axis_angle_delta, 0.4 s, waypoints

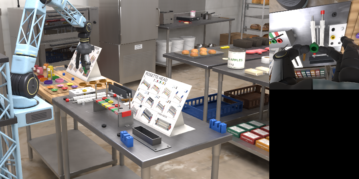R 594 291 243, 0 0 -100, 22 98 0, 25, tips 0 -25 157, 30 94 176, 0 23 159, -30 97 175. Base. Camera -588 -1901 841, 56 78 -29, 81 -59 0

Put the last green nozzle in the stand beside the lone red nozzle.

position: -0.2 -10.3 0.5; rotation: 0.00 0.00 -1.00 31.4; gripper: 1.0; thumb: 0.0 1.5 -0.8; index: 0.0 0.1 0.0; middle: 0.0 -2.4 -1.3; ring: 0.0 -0.2 0.1
